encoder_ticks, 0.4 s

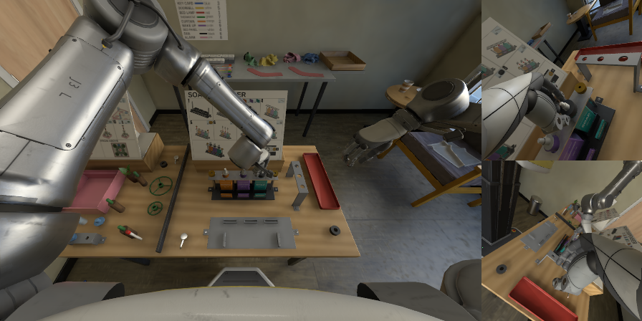R joints 61 95 -78 100 -42 67 85, 473 -385 273, 0 0 -100, -10 99 0, 28, tips 15 29 134, 25 72 135, 7 73 135, -11 43 71. L joints 111 20 -117 105 -132 41 -74, 524 -78 146, 1 2 -100, -85 52 0, 18, tips 16 -33 133, 25 -74 136, 6 -59 131, -11 -46 60. Torso joints 791. Base. Head 0 50. Camera 133 -2 685, 64 0 -77, 0 -100 0
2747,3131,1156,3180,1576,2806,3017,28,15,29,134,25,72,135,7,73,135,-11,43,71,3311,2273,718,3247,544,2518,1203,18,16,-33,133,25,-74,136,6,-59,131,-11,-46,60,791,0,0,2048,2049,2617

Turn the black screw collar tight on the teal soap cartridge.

2747,3130,1156,3180,1576,2807,3017,28,15,29,134,25,73,136,7,73,135,-11,44,71,3313,2272,717,3245,547,2516,1201,0,20,-68,119,22,-46,127,6,-53,130,-11,-46,60,791,0,0,2048,2050,2617
